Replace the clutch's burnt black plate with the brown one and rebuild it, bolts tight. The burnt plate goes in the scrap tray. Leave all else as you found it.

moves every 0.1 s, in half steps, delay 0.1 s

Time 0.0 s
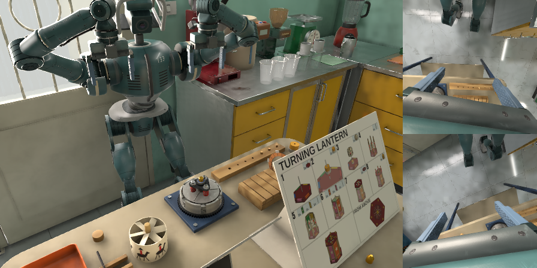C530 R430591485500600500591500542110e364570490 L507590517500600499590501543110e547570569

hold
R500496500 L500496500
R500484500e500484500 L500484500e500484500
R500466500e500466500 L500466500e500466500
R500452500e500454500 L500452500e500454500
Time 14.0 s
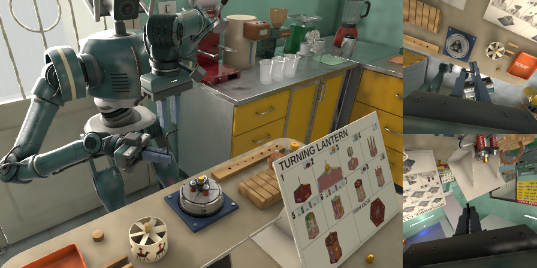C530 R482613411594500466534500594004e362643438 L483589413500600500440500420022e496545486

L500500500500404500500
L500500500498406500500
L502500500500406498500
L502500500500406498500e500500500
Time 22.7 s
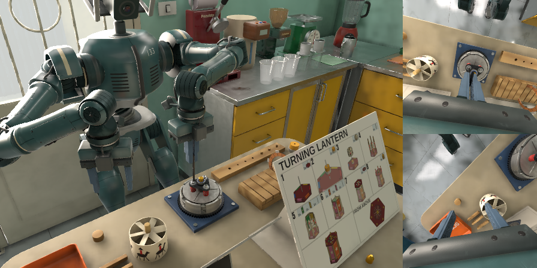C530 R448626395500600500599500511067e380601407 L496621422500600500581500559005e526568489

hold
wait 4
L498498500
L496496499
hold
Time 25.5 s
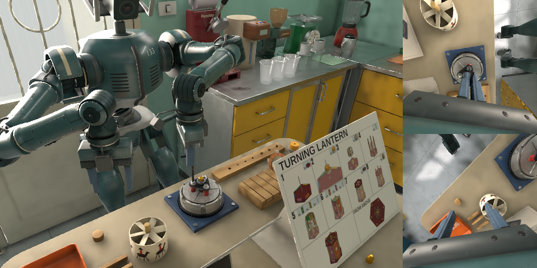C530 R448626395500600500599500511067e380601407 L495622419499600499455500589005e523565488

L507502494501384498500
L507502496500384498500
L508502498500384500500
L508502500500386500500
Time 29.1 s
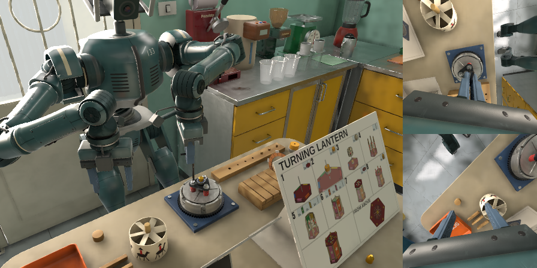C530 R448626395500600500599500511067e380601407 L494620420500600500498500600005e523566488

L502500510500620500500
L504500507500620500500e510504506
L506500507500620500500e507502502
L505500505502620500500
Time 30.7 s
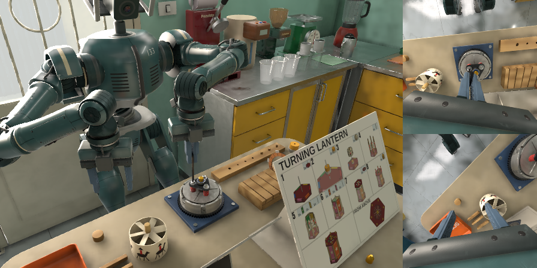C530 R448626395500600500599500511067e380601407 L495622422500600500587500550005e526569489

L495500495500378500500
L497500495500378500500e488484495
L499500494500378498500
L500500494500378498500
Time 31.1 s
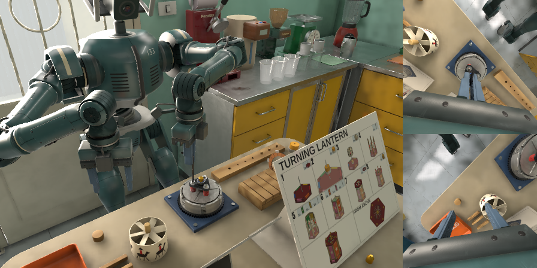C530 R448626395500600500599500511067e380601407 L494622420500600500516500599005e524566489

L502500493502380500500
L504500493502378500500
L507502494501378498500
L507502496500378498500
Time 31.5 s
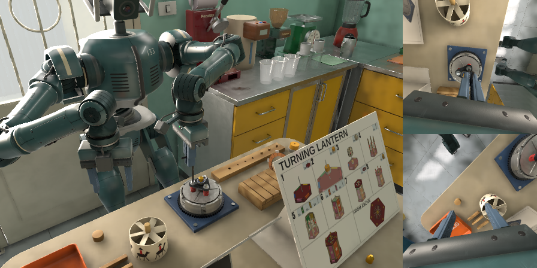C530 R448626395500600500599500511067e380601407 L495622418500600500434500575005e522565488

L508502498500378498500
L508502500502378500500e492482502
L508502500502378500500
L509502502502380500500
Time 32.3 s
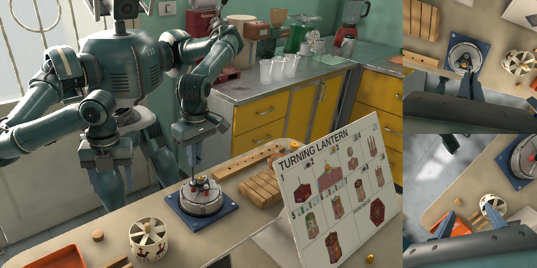C530 R448626395500600500599500511067e380601407 L498622419500600499441499420005e521558489

L506502507501378498500
L504502509500378498500e489472507
L502502510500378498500
L498502509502378500500
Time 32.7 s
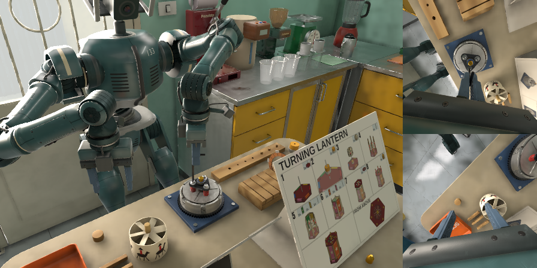C530 R448626395500600500599500511067e380601407 L498622421500600499525499403005e519553491

L498500507502388500500
L499494504
L500488502500498500500
L501486498500556500500
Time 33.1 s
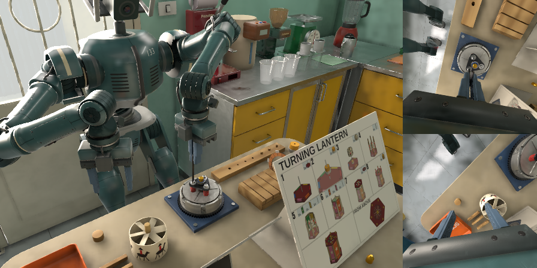C530 R448626395500600501599500511067e380601407 L498621421500600500565500424005e518550492

L502492493500598500500
L502500491502616500500
L502502491500618500500
L498500492500620500500
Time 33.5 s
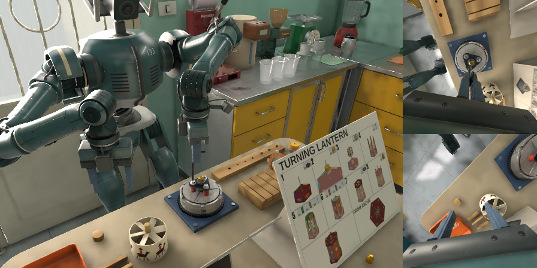C530 R448626395500600500599500511067e380601407 L498620420500600500493500400005e520555490

L498498492500620500500
L494500491500620502500
L494500493500620502500e500514494
L493500496500620500500
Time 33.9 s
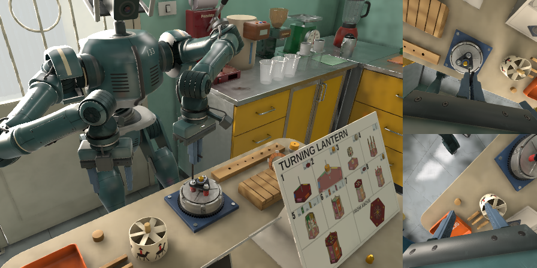C530 R448626395500600500599500511067e380601407 L498620418500600500419500441005e521559489

L491500496500620500500
L489502499500618500500
L492500500500618502500
L493500504500620502500
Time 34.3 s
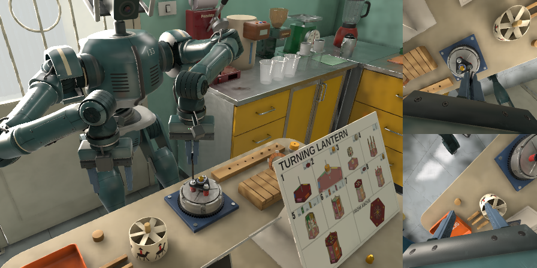C530 R448626395500600500599500511067e380601407 L496620418500600500403500524005e521562488

L493500504500620500500
L493500506500620500500
L496500507500620502500
L498500507500620502500e507506502
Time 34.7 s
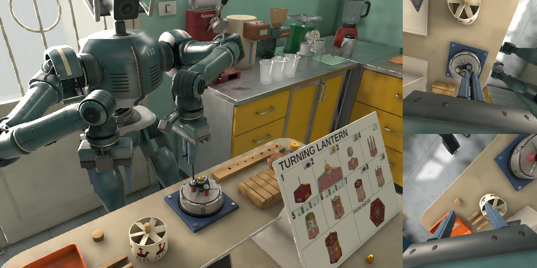C530 R448626395500600500599500511067e380601407 L495620419500600500457500590005e523565488

L498500509500618500500
L500500508500618500500
L502500508502620500500
L504500507502620500500
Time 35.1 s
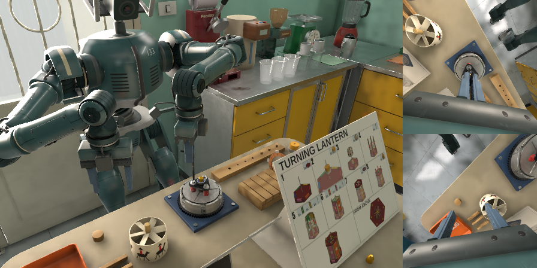C530 R448626395500600500599500511067e380601407 L495620421500600500541500591005e525567489

L506500507500620500500
L505500505500620502500
L507500502500612502500
L504502501500570500500
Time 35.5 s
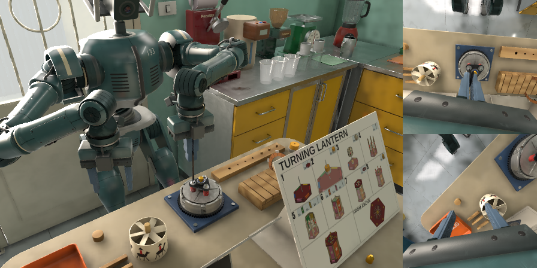C530 R448626395500600500599500511067e380601407 L496620422500600500596500528005e527569490

L502504501500526500500
L500504500
L500506500500500500500
L500508500
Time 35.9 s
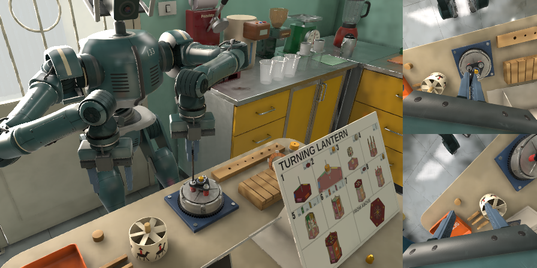C530 R448626395500600500599500511067e380601407 L496621422500600500599500517005e527570490

L500508500
hold
hold
L498500499500450500500e496488499
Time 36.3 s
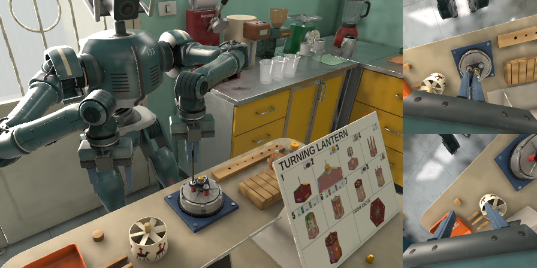C530 R448626395500600500599500511067e380601407 L496622422500600500599500517005e527571490

L493500498500402498500
L493500496500380498500
L494500493500378498500
L498500492500378500500
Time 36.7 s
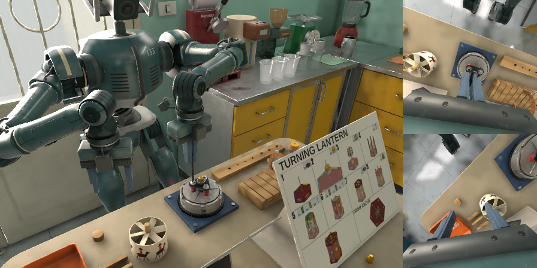C530 R448626395500600500599500511067e380601407 L494622421500600500557500582005e525568489

L500500492500378498500
L500500494500378498500
L502500493500378498500
L504500493500380498500e489484497
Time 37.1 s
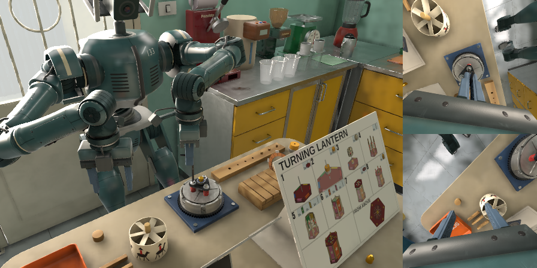C530 R448626395500600500599500511067e380601407 L494622419500600499472501596005e523566488

L507500494502380500500
L507500496502378500500
L508500498501378498500
L508502500500378498500
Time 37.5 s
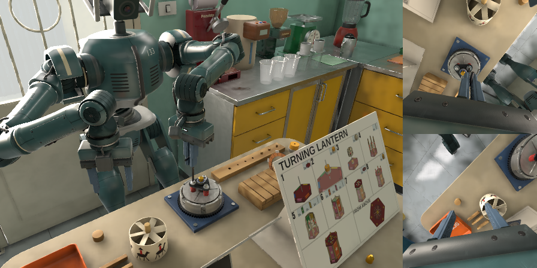C530 R448626395500600500599500511067e380601407 L496622418500600500408500539005e522564488

L508502500500378498500
L509502502500378500500e495480503
L509502502502378500500
L507502504501378498500
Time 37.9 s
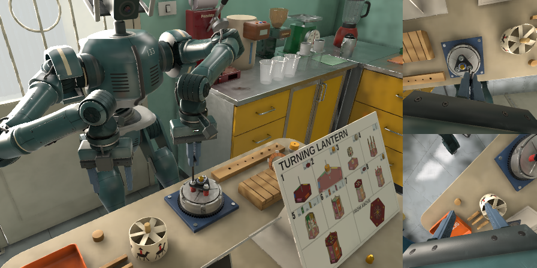C530 R448626395500600500599500511067e380601407 L497622418499600500412499453004e521560489

L508502506500380498500
L506502509500380498500
L506502509500378498500
L504502507501378498500
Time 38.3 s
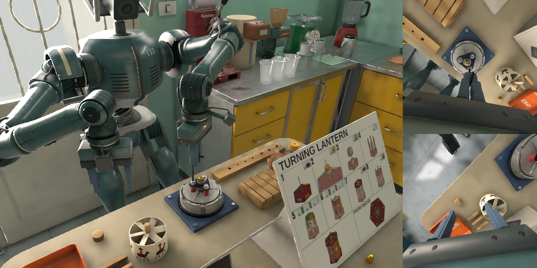C530 R448626395500600500599500511067e380601407 L498622420500600499481499402005e521556490

L502502510502378500500
L498500509502378500500
L498500509501388498500
L499494504501438498500
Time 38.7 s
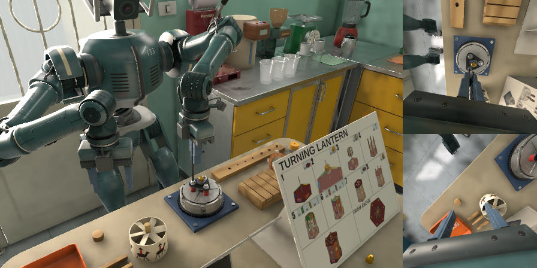C530 R448626395500600500599500511067e380601407 L498622421500600500562500422004e519552491

L500488502500498500500
L503486497500558500500e502502500
L502492493500598500500e505512495
L500500492500616500500e508522492
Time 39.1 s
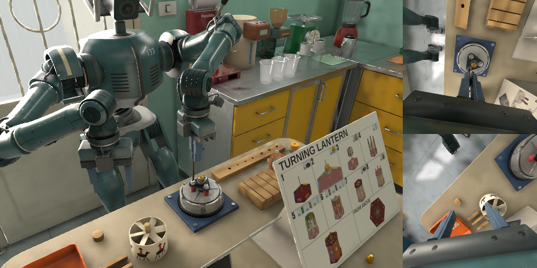C530 R448625395500600500599500511067e380601407 L498620421500600500536500407004e519552491

L500500492500618500500e509524494
L498500492500620500500e504520493
L498500490500620502500
L496500493500620502500
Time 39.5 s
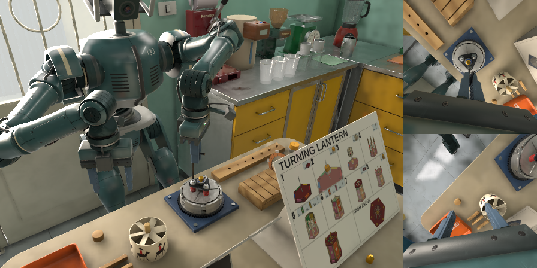C530 R448626395500600500599500511067e380601407 L498620419500600500452500412004e520557490

L494500493500620500500
L493500496500618500500
L491500496500618500500
L492500500500620500500
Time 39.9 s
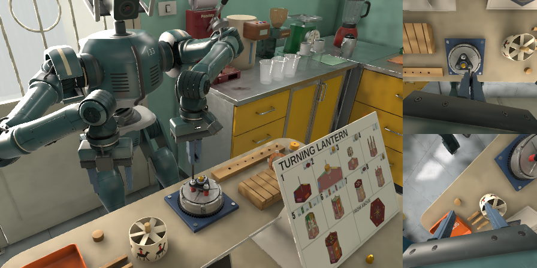C530 R448626395500600500599500511067e380601407 L497620418500600500402500480004e521561488

L492500500500620500500
L492502502500620502500
L493500504500620502500
L493500506500620500500
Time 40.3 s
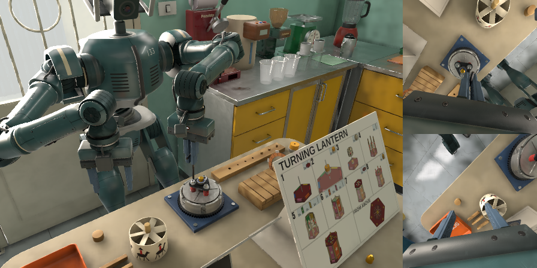C530 R448626395500600500599500511067e380601407 L495620418500600500423500563004e522564488

L496500507500620500500e504504501
L496500509502620500500
L498500509500618500500
L500500508500618502500
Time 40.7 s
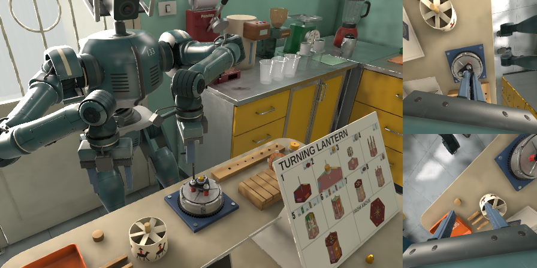C530 R448626395500600500599500511067e380601407 L494620420501600500499500600004e524566489

L502500508502620501500
L504500507502620500500
L503500505500620500500
L507500504500620502500
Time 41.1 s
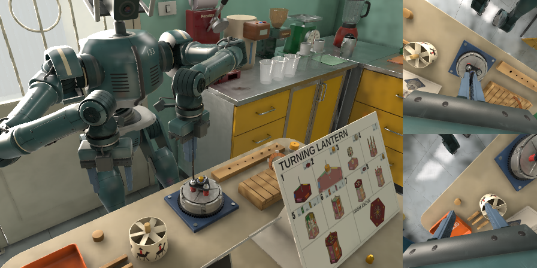C530 R448626395500600500599500511067e380601407 L495620422500600500576500565004e526568489

L507500504500612502500
L505502503500570500500
hold
L500504500500504500500
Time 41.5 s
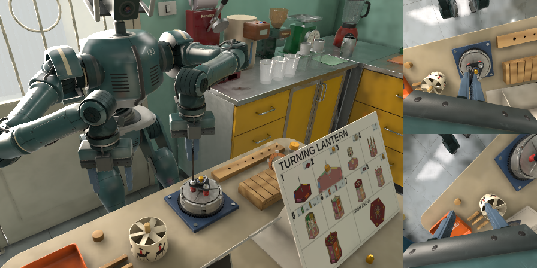C530 R448626395500600500599500511067e380601407 L496620422500600500598500517004e527570490

L500506498
L500508500
L500508500
hold
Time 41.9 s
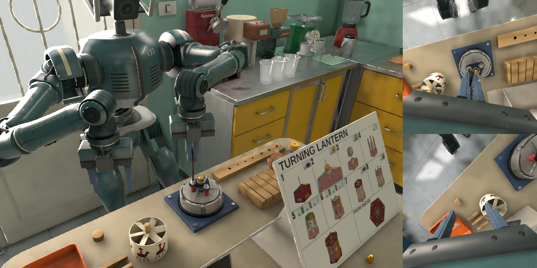C530 R448626395500600500599500511067e380601407 L496622422500600500599500517004e527571490

hold
L498500499500450500500e496488499
L493500498500402498500
L493500496500380498500
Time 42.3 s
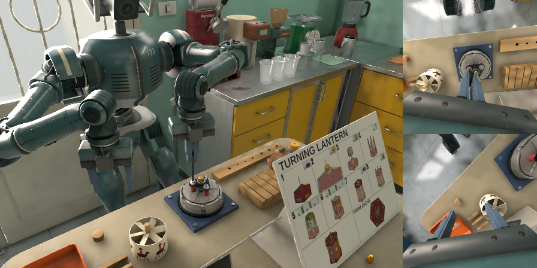C530 R448626395500600500599500511067e380601407 L495622422500600500587500549004e526569489

L494500493500378500500
L498500492500378500500
L498500492500378498500
L500500494500378498500
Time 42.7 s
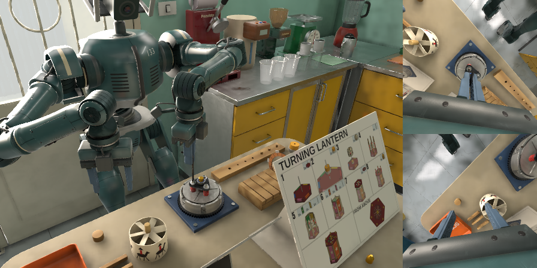C530 R448626395500600500599500511067e380601407 L494622420500600500516500599004e524568488

L502500493500378498500
L504500493502378500500e489486497
L507500494502380500500
L507500496501378498500
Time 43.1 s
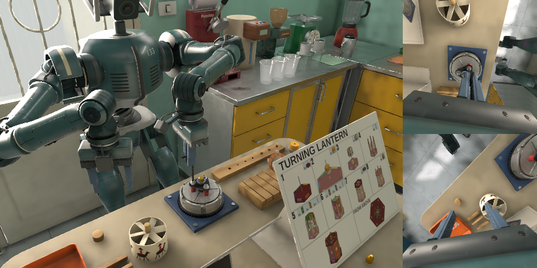C530 R448626395500600500599500511067e380601407 L495622418499600500434500575004e522565488

L508500498500378498500
L508500498500378498500
L508500500500378500500
L509502502502380500500e495484503
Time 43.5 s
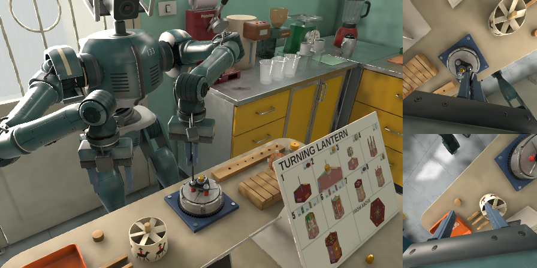C530 R448626395500600500599500511067e380601407 L496621418500600499400500495004e522563488

L509502504502380500500e495482503
L508502506501378498500e495480505
L508502506500378498500
L506502507500378498500
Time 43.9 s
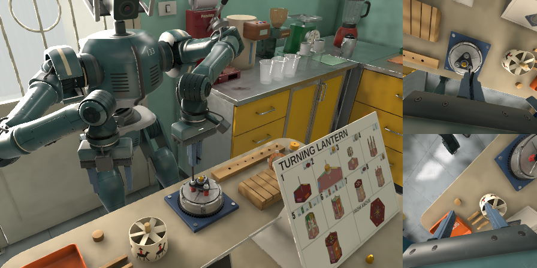C530 R448626395500600500599500511067e380601407 L498621419500600499441499420004e521559489

L504502509501378498500
L504502509501378498500
L502502510501378498500
L500502508502380500500
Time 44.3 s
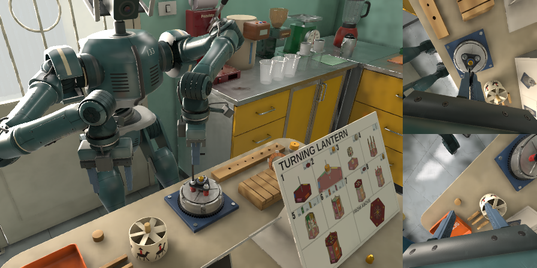C530 R448626395500600500599500511067e380601407 L498621420500600499525499403005e520555491

L498500507502388500500
L497494505
L500488502500498498500
L501486498500556500500
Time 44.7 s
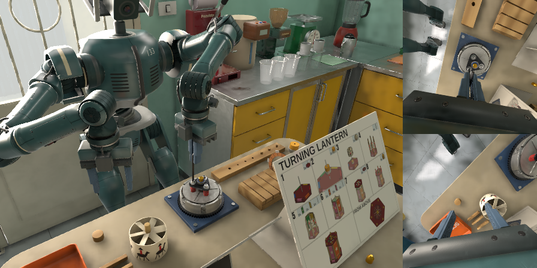C530 R448626395500600501599500511067e380601407 L498621421500600500565500424004e519552491

L503492495500596500500
L502500491500616500500
L501500489500620500500e502518493
L498500490500620502500
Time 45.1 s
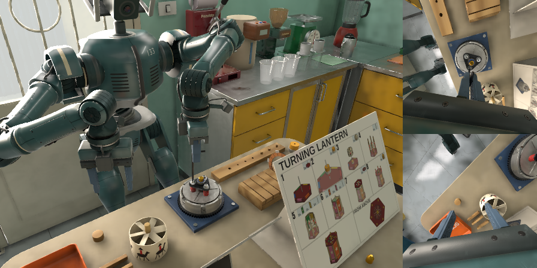C530 R448626395500600500599500511067e380601407 L499620420500600500493500400004e521556490

L496500493500620502500
L496500493500620500500
L495500495500620500500
L491500496500620500500
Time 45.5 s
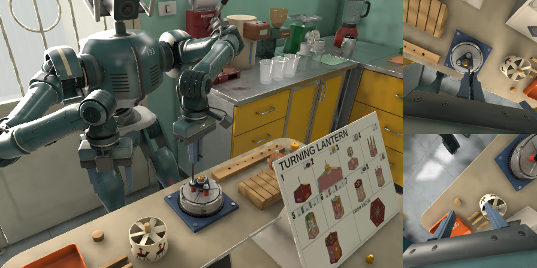C530 R448626395500600500599500511067e380601407 L498620418500600500419500441004e521560489

L491500496500620500500
L491500498500618500500
L492500500500618502500
L492500502500620502500
